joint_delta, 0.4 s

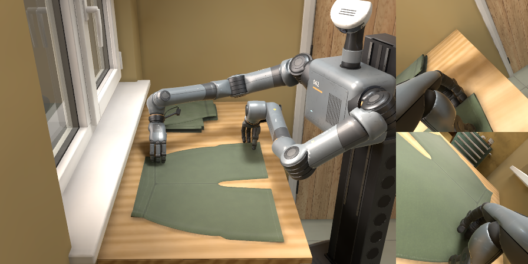R joints 45 50 -30 65 96 -76 -69, 652 -315 17, 6 1 -100, 26 97 3, 42, tips 17 18 124, 26 76 125, 6 75 125, -15 75 121. L joints 58 1 -79 101 55 -62 2, 259 -287 17, 1 2 -100, 27 96 2, 43, tips 16 -17 124, 26 -76 125, 6 -75 125, -15 -75 121. Torso joints 594. Base. Camera 982 1159 880, -28 -85 -45, -95 32 -2

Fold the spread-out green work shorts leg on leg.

R503492505485509495488458t504540487i498476495m500487496r500493500 L503502499500506490500457t504459486i498525494m500513496r500507500 B500500500
